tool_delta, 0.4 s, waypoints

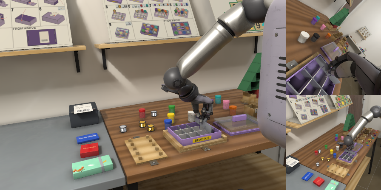R 189 298 732, 8 99 8, 93 -11 36, 0, tips 13 34 105, 20 46 105, 5 45 106, -8 34 51. Base. Camera 367, -2 26 97, 100 7 0

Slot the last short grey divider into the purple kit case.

R498500505501499500500t500505498i499498499m499496498r500500500
